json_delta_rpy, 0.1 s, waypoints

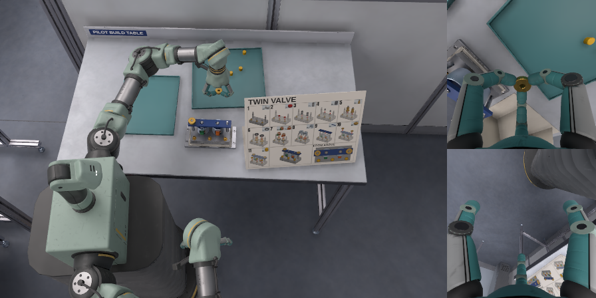R 355 -140 186, 0 0 -100, 0 100 0, 142, tips 0 -82 147, 71 41 147, -71 41 147. L 428 516 102, 0 0 -100, 15 99 0, 21, tips 0 20 132, 15 -9 132, -16 -9 131. Base. Camera 412 -413 1436, 1 45 -89, 100 -7 -2

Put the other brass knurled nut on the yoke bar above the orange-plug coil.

{"right": {"position": {"x": -0.5, "y": 0.2, "z": -0.1}}, "left": {"position": {"x": 4.8, "y": -56.4, "z": 17.4}, "rotation": {"roll": 0.0, "pitch": 0.2, "yaw": 36.5}, "grip": 0.05, "thumb": {"thumb_x": 0.0, "thumb_y": -9.5, "thumb_z": -5.5}, "index": {"index_x": -12.8, "index_y": 8.1, "index_z": -8.9}, "middle": {"middle_x": 11.9, "middle_y": 6.1, "middle_z": -7.9}}, "base": {"forward": -0.5, "left": 0.4, "turn_left": -0.1}}
